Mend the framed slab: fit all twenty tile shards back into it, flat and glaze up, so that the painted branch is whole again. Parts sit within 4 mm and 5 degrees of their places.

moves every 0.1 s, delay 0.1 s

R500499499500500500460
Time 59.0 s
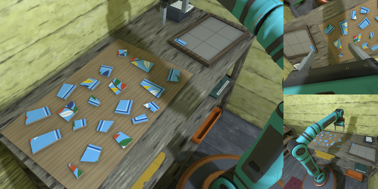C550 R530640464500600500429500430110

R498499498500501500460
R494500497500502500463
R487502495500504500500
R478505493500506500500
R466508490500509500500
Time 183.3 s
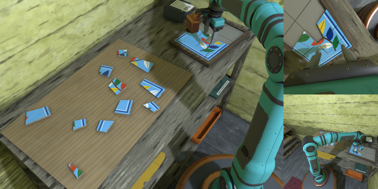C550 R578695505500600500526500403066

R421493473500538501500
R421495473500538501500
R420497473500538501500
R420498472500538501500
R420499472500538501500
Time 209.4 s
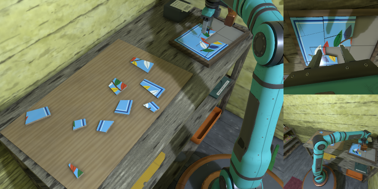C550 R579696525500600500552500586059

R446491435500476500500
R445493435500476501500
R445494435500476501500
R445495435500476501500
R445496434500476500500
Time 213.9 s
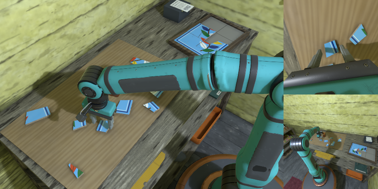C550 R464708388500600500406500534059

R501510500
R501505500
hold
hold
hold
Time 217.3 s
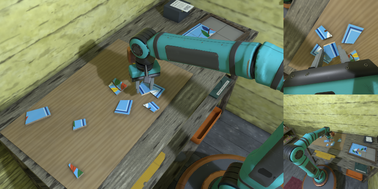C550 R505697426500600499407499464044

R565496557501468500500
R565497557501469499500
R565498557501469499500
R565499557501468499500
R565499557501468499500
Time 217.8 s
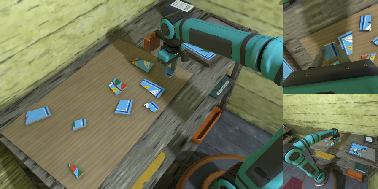C550 R532696450499600500432499426044

R565500557501468499500
R565500557501469499500
R565501557501469499500
R564502557501468499500
R564502557501468499500
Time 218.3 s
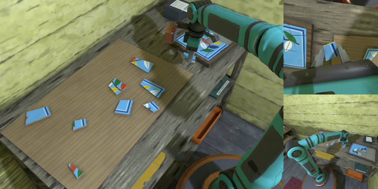C550 R558696474499600500472500404044

R565503557500468499500
R565503557500469499500
R565505556500469499500
R563506556501469499500
R562508554501470499500
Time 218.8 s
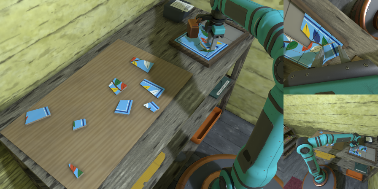C550 R584698497499600499517500402044

R558509552501471499500
R552511546500474499500
R545511539500478499500
R534512530500483499500
R524512521501488499500
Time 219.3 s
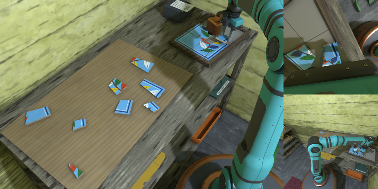C550 R606702517500600499553500415044

R514510512501493500500
R507507506
R503503502
hold
hold
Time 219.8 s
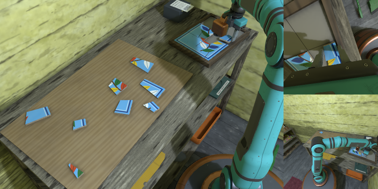C550 R611706522500600500560500420044

hold
hold
hold
R499499498
hold
R499498498
R499498498
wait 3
R500500499
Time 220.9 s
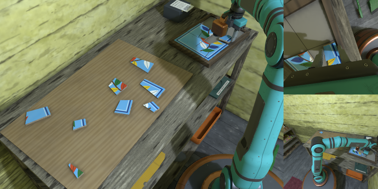C550 R611706522500600500560500420044

R500502499
R501504499
R501504498
R501504497
R500502496
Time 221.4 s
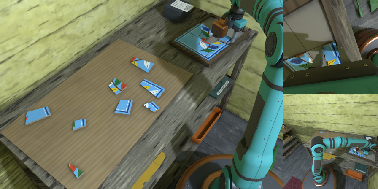C550 R611708522500600500560500420044

R500501496
hold
hold
hold
R500499499500500500510
R500499499500500500506
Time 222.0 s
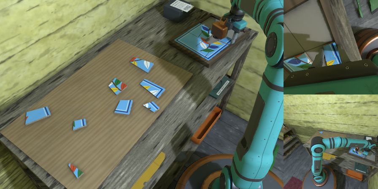C550 R611709521500600500560500420046

R500498499
R500492498
R500486498
R500481498
R500481499
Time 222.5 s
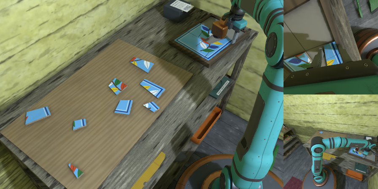C550 R611707521500600500560500420050

R500486499
hold
R500496499
hold
hold
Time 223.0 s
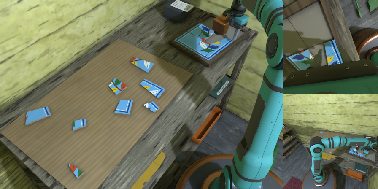C550 R611703521500600500560500420050

hold
R498495498500500500519
R496491497500501500500
R488486494500503500500
R478483491500507500500
R464482486500511500500
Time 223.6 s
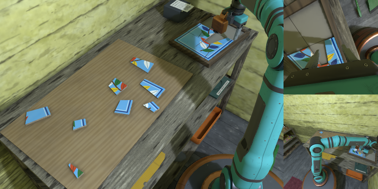C550 R608699520500600500557500418069

R451483481500515500500
R439485477500518500500
R431487474500521500500
R426489472500523500500
R424492471500524500500
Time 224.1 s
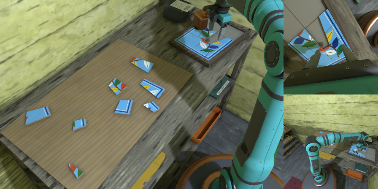C550 R586694512500600500537500407069

R423495471500524501500
R422496470501524501500
R422499470500523501500
R422500470500523501500
R422502470500524501500
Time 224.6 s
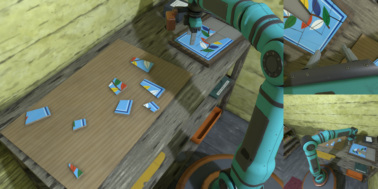C550 R554693500501600500503500400069

R422503471500524501500
R422505471500524501500
R423507471500523501500
R426510472500522501500
R431513474500521501500
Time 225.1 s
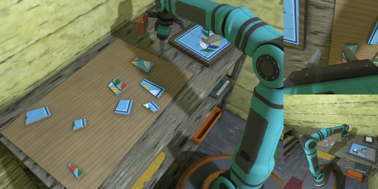C550 R522695488501600500469500405069

R440517477500519501500
R450519481500516501500
R464518486500511501500
R477517491500507501500
R488513495
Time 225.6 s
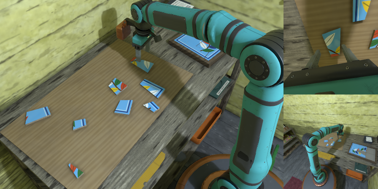C550 R500702480500600500448500415069

R495508497
R498504498
R500501499
hold
hold
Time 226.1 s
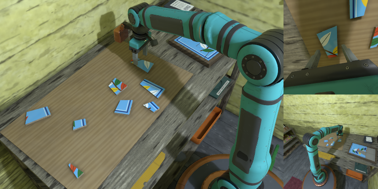C550 R498705479500600500446500416069

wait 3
R501499500
hold
hold
R501499499
hold
hold
R501503499
R501508499
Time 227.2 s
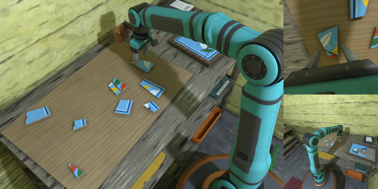C550 R498706479500600500446500416069

R501514499
R501516499
R501514500
R500510500
hold
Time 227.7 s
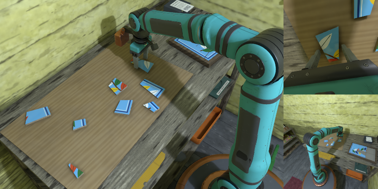C550 R499711479500600500446500416069

R500502499
hold
hold
hold
R501499499500500500481
hold
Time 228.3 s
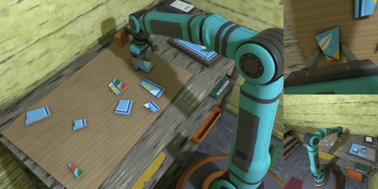C550 R499713479500600500446500416069

hold
hold
R500497499
R500493499500500500495
R500488499
R500484500
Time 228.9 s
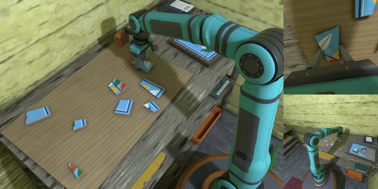C550 R499712479500600500446500416055

R500485500
R501489500
R501494499
hold
hold
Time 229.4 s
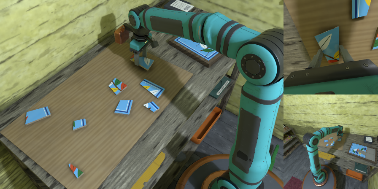C550 R499708479500600500446500416055

hold
R501495500
R504490501500499500500
R511485504500497500500
R520481508500493500500
R534480515500488500500
